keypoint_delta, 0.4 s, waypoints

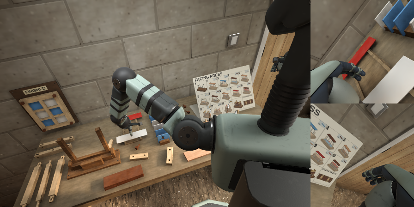R 592 452 744, 0 100 1, 23 -1 97, 81, tips 13 -10 103, 18 89 104, 3 90 105, -11 90 102. L -241 708 673, 1 100 2, 27 2 -96, 65, tips 13 -1 105, 20 -78 105, 6 -78 105, -8 -34 55. Base. Camera 779, -7 61 79, 99 12 0

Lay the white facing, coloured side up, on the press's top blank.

R500500500 L499548497502500496498500504t500500500i500499500m500500500r500500500
